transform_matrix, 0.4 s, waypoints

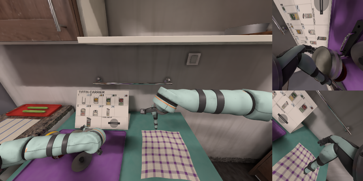R 527 -71 246, 0 0 -100, 100 0 0, 81, tips 13 -10 103, 18 89 104, 3 90 105. L 488 336 133, -9 80 -59, -98 -16 -6, 81, tips 13 14 102, 19 -94 101, 4 -93 104. Base. Camera 171 5 577, 90 4 -43, 4 -100 -1
right matrix: 0.000 1.000 -0.002 0.527 1.000 0.000 -0.002 -0.071 -0.002 -0.002 -1.000 0.246; gripper: 0.081; thumb: 0.013 -0.010 0.103; index: 0.018 0.089 0.104; middle: 0.003 0.090 0.105
left matrix: 0.147 -0.985 -0.094 0.488 -0.576 -0.163 0.801 0.336 -0.804 -0.064 -0.591 0.133; gripper: 0.081; thumb: 0.013 0.014 0.102; index: 0.019 -0.094 0.101; middle: 0.004 -0.093 0.104
base: 0.000 0.000 0.000

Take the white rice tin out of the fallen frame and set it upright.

right matrix: 0.000 1.000 -0.001 0.526 1.000 0.000 -0.002 -0.071 -0.002 -0.001 -1.000 0.246
left matrix: 0.052 -0.998 -0.034 0.464 -0.735 -0.061 0.676 0.285 -0.677 -0.010 -0.736 0.128; gripper: 0.079; thumb: 0.012 -0.005 0.105; index: 0.017 -0.078 0.105; middle: 0.004 -0.080 0.106
